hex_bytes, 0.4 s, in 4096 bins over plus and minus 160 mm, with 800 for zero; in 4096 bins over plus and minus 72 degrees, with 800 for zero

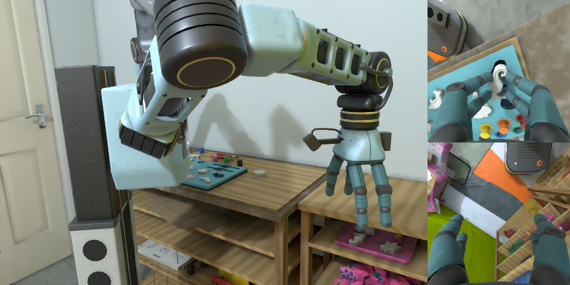R 236 239 535, 0 100 0, -4 0 100, 112, tips 19 -66 131, 19 66 131, -19 66 131, -19 -66 131. L -299 387 1408, 0 100 0, -47 0 88, 18, tips 19 17 130, 19 -17 130, -19 -19 131, -19 20 131. Base. Camera 452, -1 22 98, 100 4 0

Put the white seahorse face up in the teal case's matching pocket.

7FA8038028008008000008008008008008008008008008008008008008027F984C800800800F80800800800800800800800800800800800800800800800
